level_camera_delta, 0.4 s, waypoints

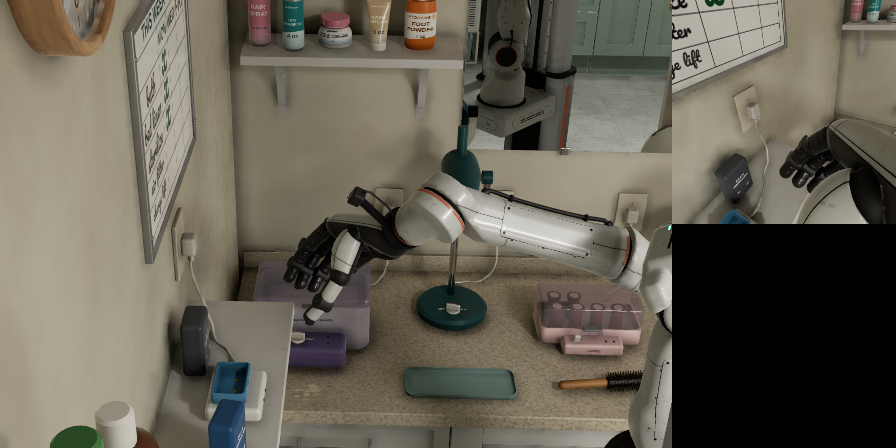R -42 900 1367, -58 79 -19, -25 5 97, 98, tips 21 7 177, 30 126 178, 6 126 178, -18 127 173, -39 129 154. Camera 1099, 0 49 87, 100 -1 0

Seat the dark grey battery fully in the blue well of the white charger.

R357545570506533491501t500499500i500500500m500500500r500499500l500500500
